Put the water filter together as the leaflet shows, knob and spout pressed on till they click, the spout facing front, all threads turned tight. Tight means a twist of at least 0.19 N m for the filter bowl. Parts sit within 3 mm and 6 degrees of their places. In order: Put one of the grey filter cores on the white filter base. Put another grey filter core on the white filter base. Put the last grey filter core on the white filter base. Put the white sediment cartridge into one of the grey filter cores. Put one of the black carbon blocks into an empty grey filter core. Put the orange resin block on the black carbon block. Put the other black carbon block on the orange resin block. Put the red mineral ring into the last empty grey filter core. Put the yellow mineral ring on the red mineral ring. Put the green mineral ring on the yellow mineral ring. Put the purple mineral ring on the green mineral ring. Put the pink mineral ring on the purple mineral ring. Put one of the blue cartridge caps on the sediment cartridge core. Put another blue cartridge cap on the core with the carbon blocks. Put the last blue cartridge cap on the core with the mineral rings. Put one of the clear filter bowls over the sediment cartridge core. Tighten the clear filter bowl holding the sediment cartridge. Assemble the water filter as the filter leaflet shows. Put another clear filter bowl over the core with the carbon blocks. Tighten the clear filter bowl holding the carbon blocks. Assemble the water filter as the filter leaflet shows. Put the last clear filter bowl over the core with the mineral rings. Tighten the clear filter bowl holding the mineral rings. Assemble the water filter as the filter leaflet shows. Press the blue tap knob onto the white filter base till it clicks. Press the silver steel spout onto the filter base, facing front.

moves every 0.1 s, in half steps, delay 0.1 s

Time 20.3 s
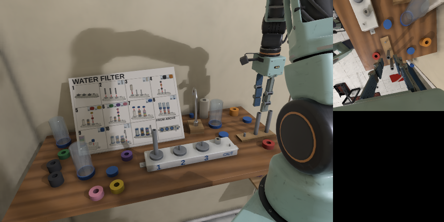C528 R581589428500600500481500598036e552466364

R500548500e499518526
R500532500e497512516
R499516498e498504507
hold
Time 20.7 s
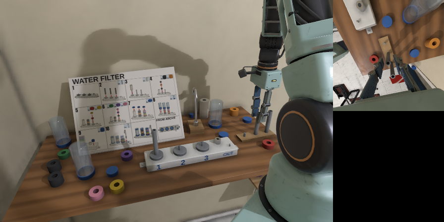C528 R581600428500600500481500598036e552471370

hold
hold
R501500502500500500473
hold
R500500500
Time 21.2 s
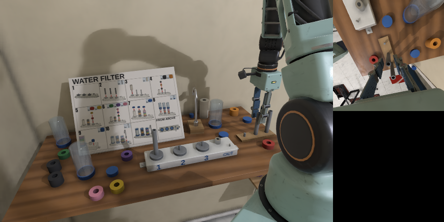C528 R581600428500600500481500598036e552471370

hold
hold
hold
hold
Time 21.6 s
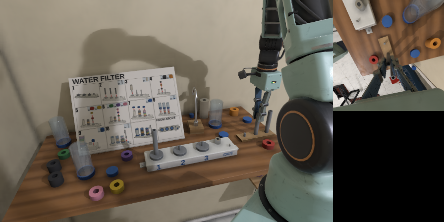C528 R581600428500600500481500598015e552471370

hold
R500480500
R497462499
R488448496
R473448490
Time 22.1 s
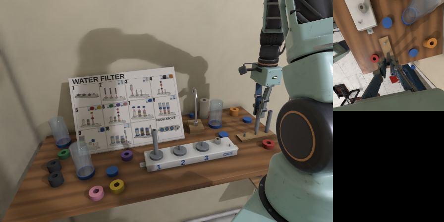C528 R580593428500600500481500598015e552467366

R445456482
R420468473
R406476470
R404480468
